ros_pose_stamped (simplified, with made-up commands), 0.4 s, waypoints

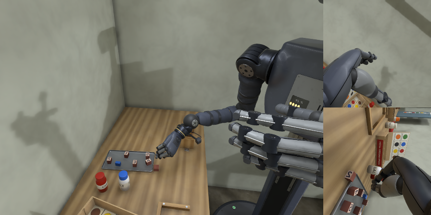R 405 -402 88, 55 -55 -62, 71 70 1, 0, tips 14 39 125, 18 50 125, 7 43 73, -10 41 65, -21 39 59. L 534 37 589, -2 -99 -14, -98 5 -21, 96, tips 15 12 123, 21 -106 124, 4 -106 125, -13 -107 122, -28 -104 102. Base. Camera 786 127 737, -52 -68 -51, -79 61 -1
right_pose: {position: {x: 0.4048, y: -0.4016, z: 0.0875}, orientation: {x: 0.348, y: 0.830, z: -0.165, w: 0.403}}
right_gripper: {position: 0.0000}
right_thumb: {thumb_x: 0.0145, thumb_y: 0.0388, thumb_z: 0.1247}
right_index: {index_x: 0.0177, index_y: 0.0502, index_z: 0.1252}
right_middle: {middle_x: 0.0065, middle_y: 0.0434, middle_z: 0.0735}
right_ring: {ring_x: -0.0095, ring_y: 0.0407, ring_z: 0.0652}
right_little: {little_x: -0.0215, little_y: 0.0391, little_z: 0.0591}
left_pose: {position: {x: 0.5336, y: 0.0366, z: 0.5891}, orientation: {x: 0.471, y: -0.592, z: 0.505, w: 0.416}}
left_gripper: {position: 0.0960}
left_thumb: {thumb_x: 0.0150, thumb_y: 0.0120, thumb_z: 0.1231}
left_index: {index_x: 0.0211, index_y: -0.1056, index_z: 0.1242}
left_middle: {middle_x: 0.0040, middle_y: -0.1062, middle_z: 0.1253}
left_ring: {ring_x: -0.0126, ring_y: -0.1069, ring_z: 0.1215}
left_little: {little_x: -0.0281, little_y: -0.1044, little_z: 0.1022}
base: {forward: 0.0000, left: 0.0000, turn_left: 0.000}

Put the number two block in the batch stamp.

right_pose: {position: {x: 0.4045, y: -0.3988, z: 0.0895}, orientation: {x: 0.327, y: 0.828, z: -0.167, w: 0.423}}
right_thumb: {thumb_x: 0.0148, thumb_y: 0.0420, thumb_z: 0.1241}
right_index: {index_x: 0.0168, index_y: 0.0516, index_z: 0.1253}
right_middle: {middle_x: 0.0066, middle_y: 0.0434, middle_z: 0.0733}
right_little: {little_x: -0.0212, little_y: 0.0390, little_z: 0.0589}
left_pose: {position: {x: 0.5336, y: 0.0360, z: 0.5884}, orientation: {x: 0.471, y: -0.592, z: 0.505, w: 0.416}}
base: {forward: -0.0004, left: 0.0000, turn_left: -0.001}
